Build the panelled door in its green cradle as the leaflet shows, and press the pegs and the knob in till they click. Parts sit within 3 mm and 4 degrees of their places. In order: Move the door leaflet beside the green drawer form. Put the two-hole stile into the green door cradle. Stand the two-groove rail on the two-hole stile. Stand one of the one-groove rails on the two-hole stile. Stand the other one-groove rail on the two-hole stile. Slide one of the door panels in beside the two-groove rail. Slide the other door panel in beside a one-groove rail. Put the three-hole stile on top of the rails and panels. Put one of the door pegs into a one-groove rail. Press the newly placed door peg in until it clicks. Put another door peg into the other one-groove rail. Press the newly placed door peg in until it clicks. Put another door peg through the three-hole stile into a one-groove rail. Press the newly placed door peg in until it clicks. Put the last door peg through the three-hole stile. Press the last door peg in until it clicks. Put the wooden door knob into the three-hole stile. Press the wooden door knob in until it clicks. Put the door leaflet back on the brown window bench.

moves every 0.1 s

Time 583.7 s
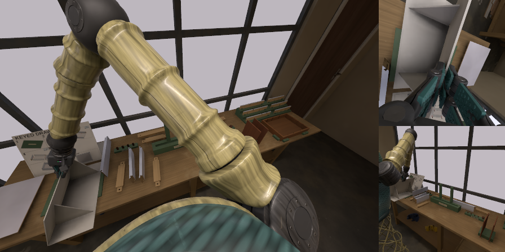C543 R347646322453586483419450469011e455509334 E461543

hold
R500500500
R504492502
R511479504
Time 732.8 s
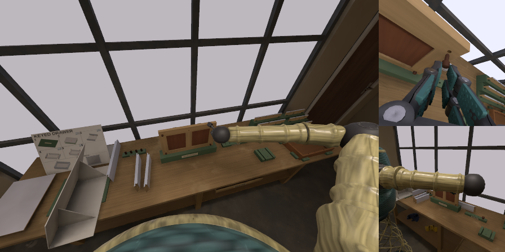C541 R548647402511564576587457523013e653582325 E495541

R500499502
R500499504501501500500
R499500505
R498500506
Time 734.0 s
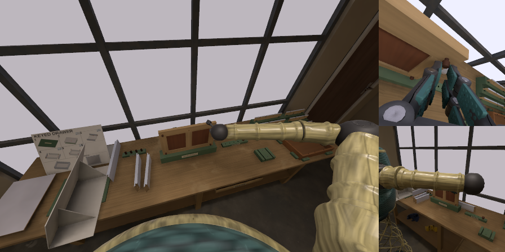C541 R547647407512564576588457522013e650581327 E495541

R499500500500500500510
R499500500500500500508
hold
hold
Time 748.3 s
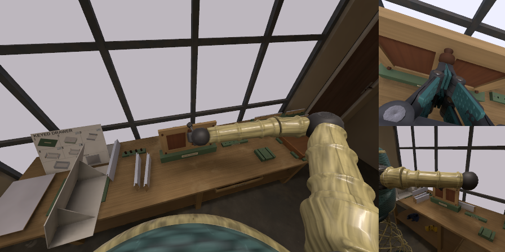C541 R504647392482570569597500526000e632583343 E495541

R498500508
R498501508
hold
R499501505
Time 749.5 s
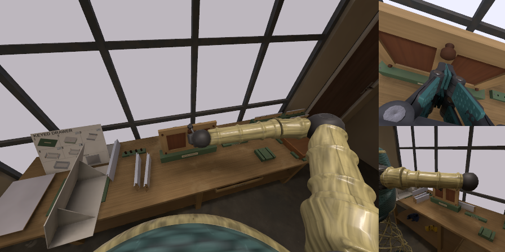C541 R505647389482570569597500526000e634584342 E495541

R492491474498500500500
R473492472496499501500
R452496477494498502500e460502526
R441498480492498502500e450506530
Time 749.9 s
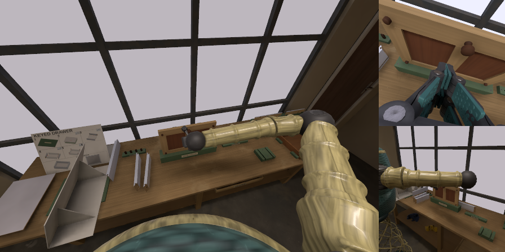C541 R494644379479573565596503527000e624584348 E495541

R441497480491498502510
R443496479491498503507
R444496478490498504507
R442497478489497504500e451505518
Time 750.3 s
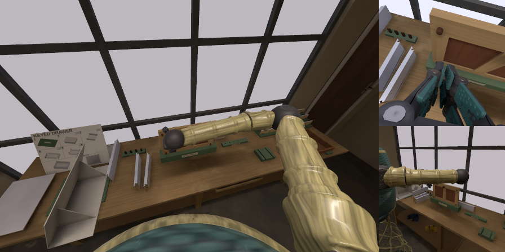C541 R469643370475580554595511529005e601585359 E495541

R443497479489497503510e451508515
R443497479489497504500e451509512
R443496479489497504504e453509510
R444497478489497504500e451512507
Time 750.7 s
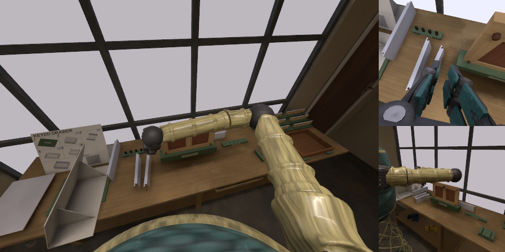C541 R444642360469587539593520530019e580588364 E495541

R442497478488497505505
R442497479488497505500
R444497479489497504505
R444496479489497504500e453514499
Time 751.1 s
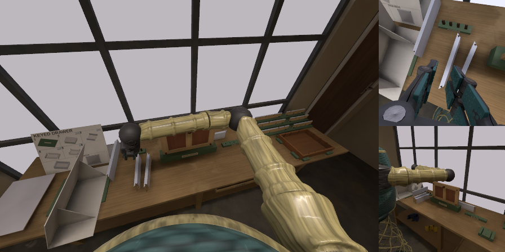C541 R419641351462590521591531529029e558593366 E495541

R443496479489497504504e452518496
R443497479489497504500e452516494
R443497480490498505500
R443498479490498504500
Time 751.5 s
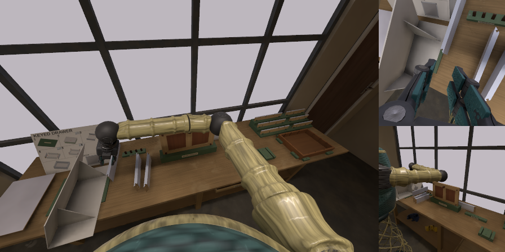C541 R394639341457590505588540527033e536599363 E495541

R444496479491498504500
R444496479492498504500e450512485
R445497480493498503503
R453498483494499503503
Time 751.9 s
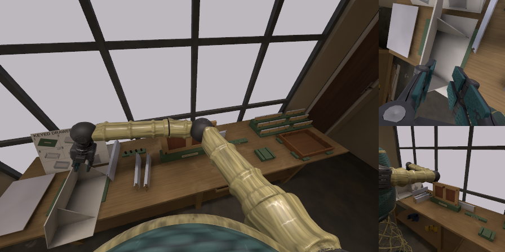C541 R370638332454588491585547524035e514603357 E495541

R464497488496500503500
R481499494
R495500499500500501500
hold
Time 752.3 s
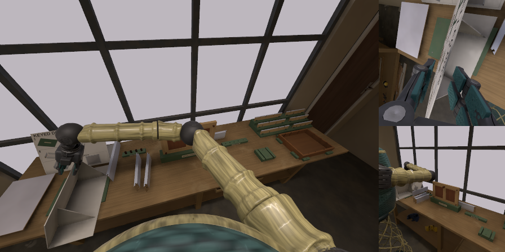C541 R360637328452587487584549522036e505603353 E495541

hold
hold
hold
R497509497500500500494
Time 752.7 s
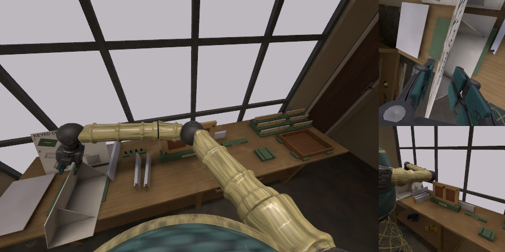C541 R360637329452587488584550522036e506604353 E495541

R494517494499499500500
R493517494
R493513497
R494512499
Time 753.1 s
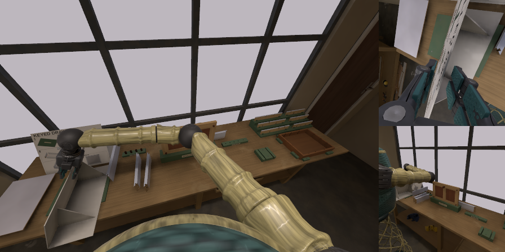C541 R357644327452587486584550522030e503607351 E495541

R494511499
R496506498
hold
R500500500
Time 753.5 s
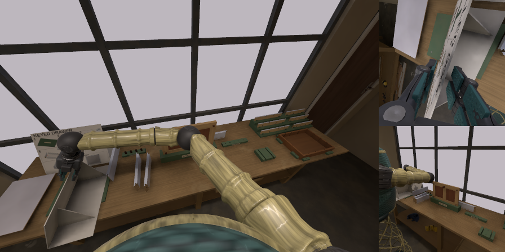C541 R355647326452587486584550522030e502608350 E495541

R501500501500500500470
hold
hold
hold
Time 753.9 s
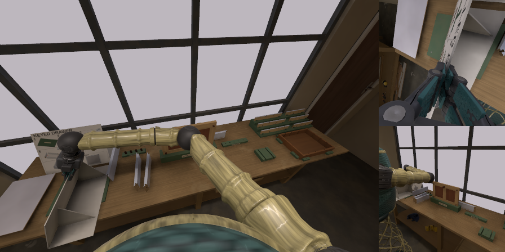C541 R356647326452587486584550522003e502608350 E495541

hold
hold
R500490499
R500480499e499493501
R500470500
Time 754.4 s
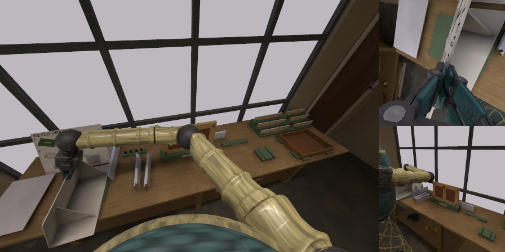C541 R356643326453587486584549522003e501607350 E495541

R501465500
R508463503500498501500
R517466505500496501500
R531477510500493501500
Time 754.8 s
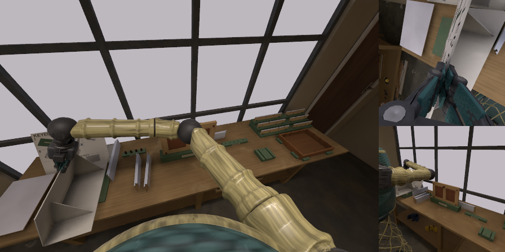C541 R359629327453587485583549525003e504599353 E495541

R543489513500490501500e539506515
R550496516500488501500
R551499516500488501500
R550500515500488500500
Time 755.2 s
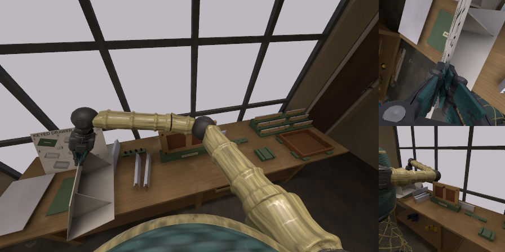C541 R379625333455587478578550539003e521601359 E495541

R550500514500488500500e543511508
R551500515500488500500e543512506
R551501515499487501500e546508506
R551501516499487501500e543507504
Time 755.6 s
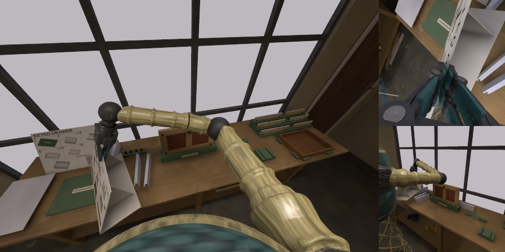C541 R400625340460587469569550552003e540605363 E495541

R551500515500488500500e541508502
R550500515500488500500e541505501
R550500515500488500500e541504500
R551500515500488500500
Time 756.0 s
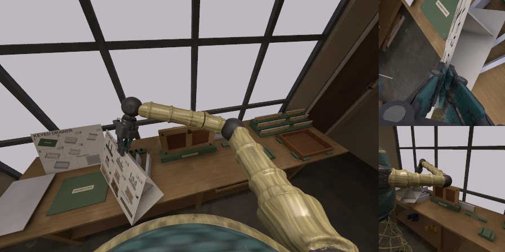C541 R422625347467587463558550564003e557607364 E495541

R551501515500488500500
R550500515499488501500e540504496
R550500515499488501500e537504495
R551500516500488500500e535501495
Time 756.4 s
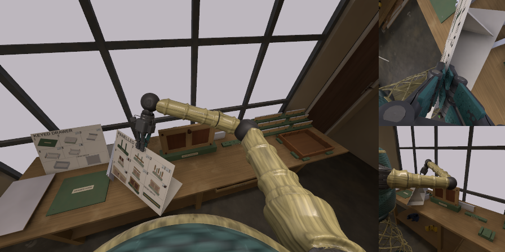C541 R444625353474586457545550574003e574608362 E495541

R551500516500488500500e535500494
R550500515500488500500e534500493
R550500515499488500500e534495493
R550500515499488500500e538481494
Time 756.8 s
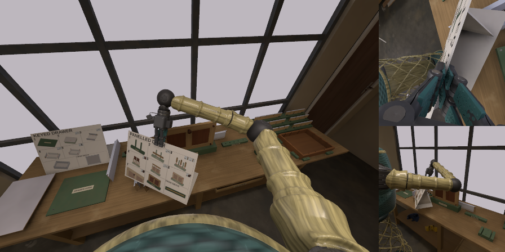C541 R466625360483587453531550581003e589607360 E495541

R550500515500488500500e540469494
R551500515500488500500e539465493
R551500515500488500500e535464492
R551500516500488500500e534464490
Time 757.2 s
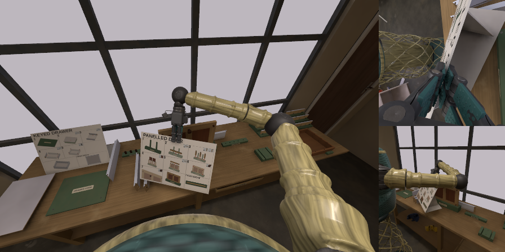C541 R487625366491587451515550585003e605593357 E495541

R550499516500488500500e531466489
R549499515500488500500e527465489
R550499515499488499500
R550498516500488499500
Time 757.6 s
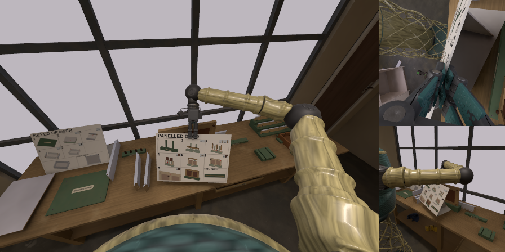C541 R510625373501586450499550586003e618579352 E495541

R549500516500488500500e522457486
R548504515500489500500e519448486
R545507514500490499500e515460487
R531518509500492499500e509482492
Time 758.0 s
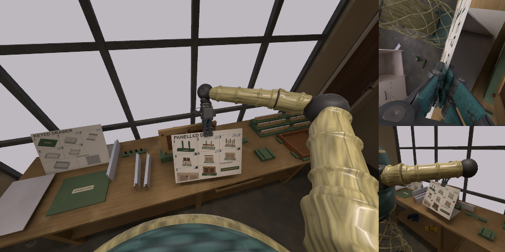C541 R530628380509587451484550585003e627564346 E495541

R516525506500496500500e503500498
R506531503e499510502
R500531501e496512504
R499529499e496513504
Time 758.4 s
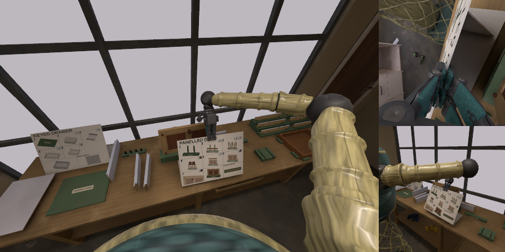C541 R535640381511587451481550585003e627566345 E495541

R499526499e496514504
R499519499
R499510499
hold
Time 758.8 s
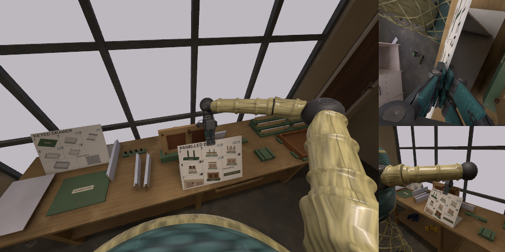C541 R535649381512587451481550584003e626570347 E495541

hold
R499501499500500501524
R500501500
hold
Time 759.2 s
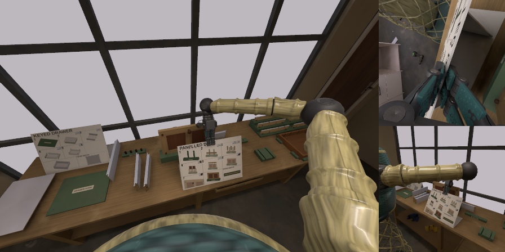C541 R535649381511587451481550585017e626570347 E495541

hold
R499498500
R498489505
R497479510
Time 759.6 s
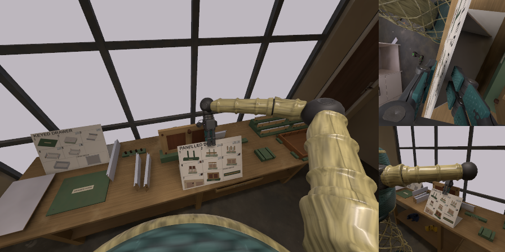C541 R535648382511587451481550584030e626570347 E495541

R497468510
R499461504500500499516
R502458492
R504461482500499500534e513484489
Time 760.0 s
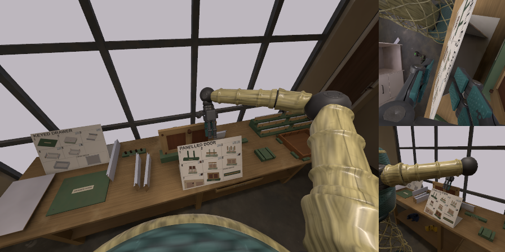C541 R534632383511587451481550585046e626562345 E495541

R505467480e512489490
R504474484499500500522
R503481489e505487494
R501487492e503486495
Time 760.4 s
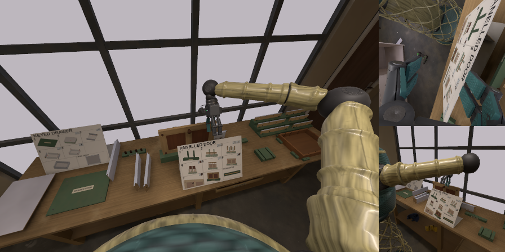C541 R536620376511587451481550584080e631556341 E495541

R500493495
hold
R500500500
hold
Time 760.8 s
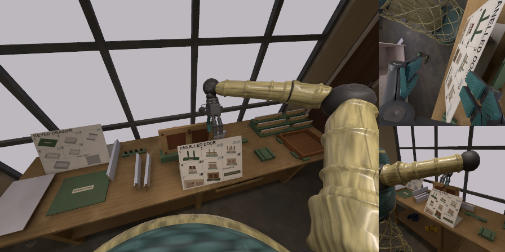C541 R537618375511586451481550584080e632554341 E495541

hold
hold
hold
hold
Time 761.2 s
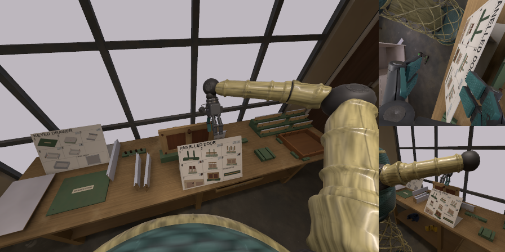C541 R537618375511586451481550584080e632554341 E495541

hold
hold
hold
hold
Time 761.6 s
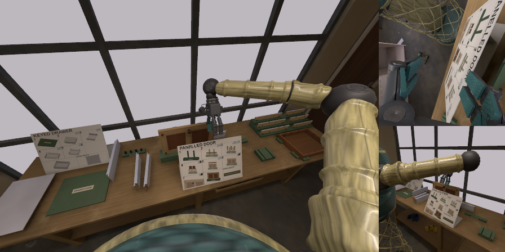C541 R537618375511586451481550584080e631554341 E495541

hold
hold
hold
hold
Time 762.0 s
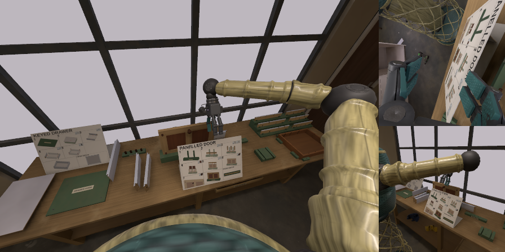C541 R537618375511586451481550584080e631554341 E495541

done
